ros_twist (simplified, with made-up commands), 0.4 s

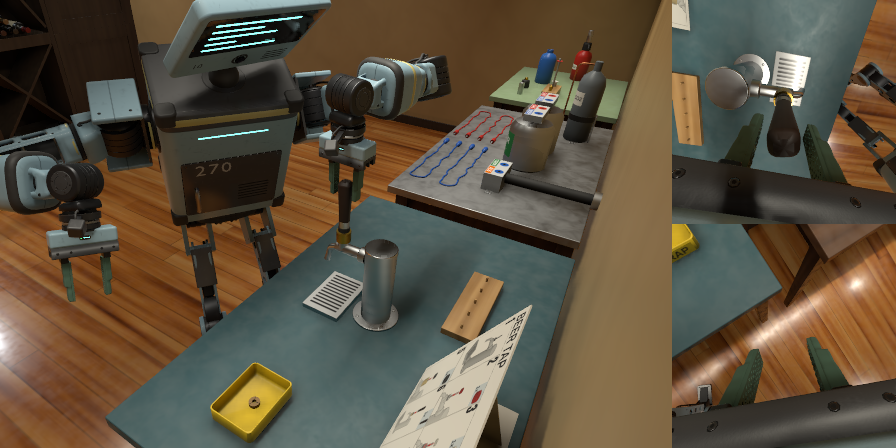R 422 -357 953, 40 -11 -91, 20 -96 21, 50. L 440 170 1072, -1 0 -100, -87 -50 1, 46. Base. Camera 1204 -208 1533, -76 36 -54, 41 91 2

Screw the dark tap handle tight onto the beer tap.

right_twist: {linear: {x: 0.000, y: 0.000, z: 0.000}, angular: {x: 0.00, y: 0.00, z: 0.00}}
right_gripper: {position: 0.050}
left_twist: {linear: {x: 0.000, y: -0.001, z: 0.000}, angular: {x: 0.01, y: 0.00, z: 1.96}}
left_gripper: {position: 0.046}
cmd_vel: {linear: {x: 0.000, y: 0.000}, angular: {z: 0.000}}
